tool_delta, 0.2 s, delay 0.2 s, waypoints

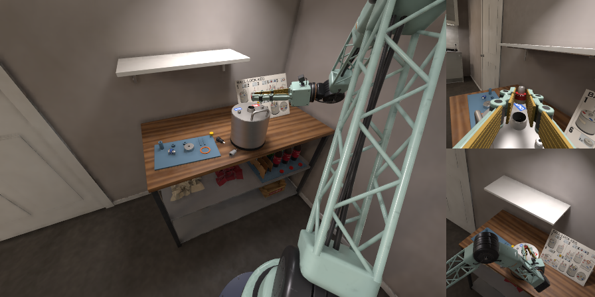R 176 363 828, -94 19 27, 28 2 96, 25. Camera 658, 0 66 75, 100 0 0

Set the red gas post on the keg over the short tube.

R453546459500520498490
